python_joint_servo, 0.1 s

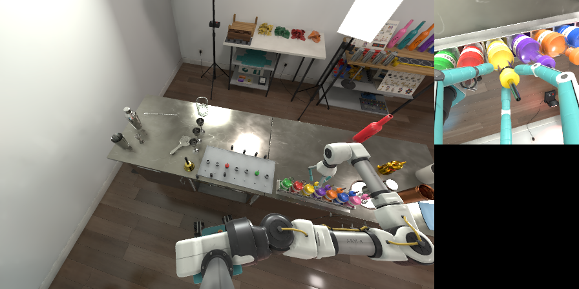R joints 80 110 -87 102 -96 94 -32, 216 -626 213, -20 -10 -97, -88 -41 23, 35, tips 0 -29 200, 18 10 202, -20 10 202. Torso joints 544. Base. Camera 36 -26 1152, 49 -8 -87, -17 -98 -1
arm.servo_j([1.391, 1.916, -1.519, 1.786, -1.674, 1.634, -0.564])
arm.gripper.move(0.035)
arm.move_thumb(0.000, -0.029, 0.200)
arm.move_index(0.018, 0.010, 0.202)
arm.move_middle(-0.020, 0.010, 0.202)
torso.move(0.544)
base.move(0.000, 0.000, 0.000)

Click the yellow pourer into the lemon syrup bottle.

arm.servo_j([1.382, 1.913, -1.537, 1.783, -1.676, 1.607, -0.562])
arm.gripper.move(0.021)
arm.move_index(0.014, 0.009, 0.201)
arm.move_middle(-0.016, 0.010, 0.201)
